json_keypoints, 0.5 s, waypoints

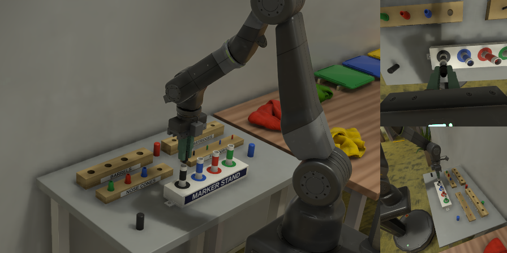R 468 48 143, 0 0 -100, 1 -100 0, 15. Base. Camera -517 1135 960, 60 -67 -44, -72 -69 8
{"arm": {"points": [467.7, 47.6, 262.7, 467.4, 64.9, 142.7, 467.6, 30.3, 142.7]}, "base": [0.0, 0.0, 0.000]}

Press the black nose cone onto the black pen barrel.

{"arm": {"points": [468.2, 47.9, 242.7, 467.9, 62.5, 122.7, 468.1, 33.4, 122.7]}, "base": [-0.1, 0.2, 0.000]}
